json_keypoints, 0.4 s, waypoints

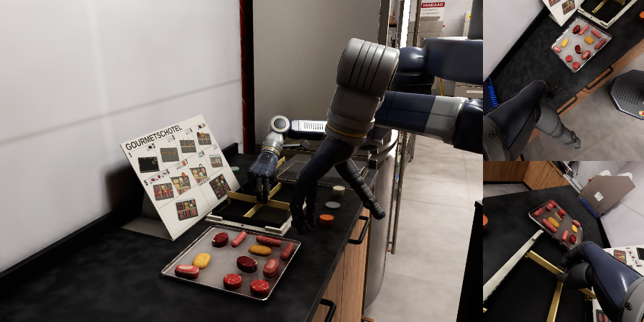R 440 -331 55, 12 11 -99, 47 87 15, 0, tips 15 40 124, 24 53 125, 7 53 126, -10 40 58, -20 38 54. L 381 231 262, -30 22 -93, -76 53 37, 96, tips 15 12 123, 21 -106 124, 4 -106 125, -13 -107 122, -28 -104 102. Base. Camera 567 792 549, -5 -95 -31, -100 6 -3
{"right": {"points": [425.6, -343.6, 173.3, 435.0, -339.6, 53.3, 444.4, -322.3, 56.3], "thumb": [15.2, 40.1, 124.1], "index": [23.9, 53.1, 125.0], "middle": [6.7, 52.6, 125.7], "ring": [-9.5, 40.5, 57.8], "little": [-20.3, 37.9, 54.0]}, "left": {"points": [417.0, 204.9, 373.6, 336.6, 262.1, 284.0, 424.8, 200.6, 240.6], "thumb": [15.1, 12.0, 123.1], "index": [21.1, -105.7, 124.2], "middle": [4.0, -106.2, 125.3], "ring": [-12.5, -106.9, 121.5], "little": [-28.1, -104.4, 102.2]}, "base": [0.0, 0.0, 0.000]}

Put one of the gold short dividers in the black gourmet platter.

{"right": {"points": [426.7, -344.7, 166.3, 433.0, -339.1, 46.2, 442.5, -321.8, 49.1], "thumb": [16.9, 58.1, 116.8], "index": [21.9, 46.0, 122.4], "middle": [5.5, 42.6, 120.6], "ring": [-9.7, 40.8, 57.3], "little": [-19.8, 38.5, 54.5]}, "left": {"points": [416.7, 204.9, 373.7, 336.2, 262.2, 284.1, 424.4, 200.6, 240.7]}, "base": [0.1, -0.1, 0.000]}
